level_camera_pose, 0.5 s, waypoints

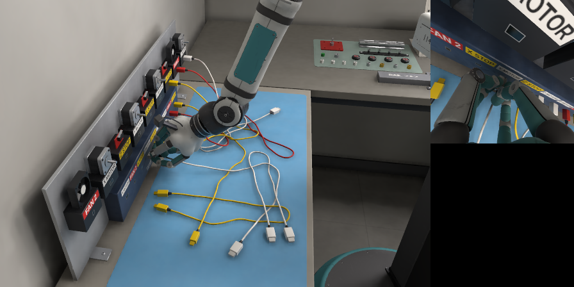R -161 632 830, -76 63 17, 42 27 87, 7, tips 0 -11 140, -16 5 121, 8 7 141, 0 13 142, -11 -12 142. Camera 688, -1 59 81, 100 1 0
R460658458424563517542527587007t500500500i500500500m500500500r500500500l500500500

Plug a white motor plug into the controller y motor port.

R459658458423562518542527587017t500520486i505498506m479476473r513468470l531521470
